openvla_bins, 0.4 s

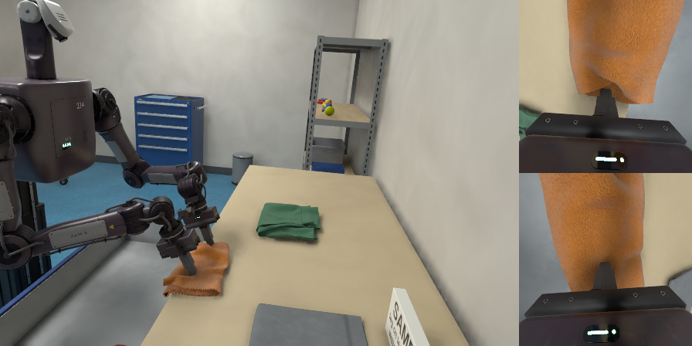R -199 287 1053, 35 88 31, 93 -29 -23, 0. L -166 241 1214, 31 94 15, -94 28 22, 0. Base. Camera 1417, 6 -95 -29

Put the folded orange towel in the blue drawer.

127 124 127 128 128 128 0 127 125 128 128 128 128 1 128 128 128
